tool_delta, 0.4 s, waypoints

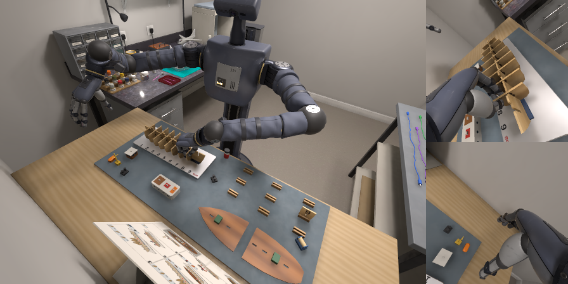R -405 436 595, 0 100 0, -46 0 -89, 96, tips 15 -12 123, 21 106 124, 4 106 125, -13 107 122, -28 104 102. L -71 588 569, -10 99 5, 85 11 -52, 0, tips 14 -40 123, 23 -53 125, 6 -54 125, -10 -42 56, -22 -42 51. Base. Camera 671, 4 67 74, 100 -6 0

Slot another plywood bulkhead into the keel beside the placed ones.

R500500500t500500500 L500500500500500500502t500502500i500498500m500498500r500501500l500500500 B500500500
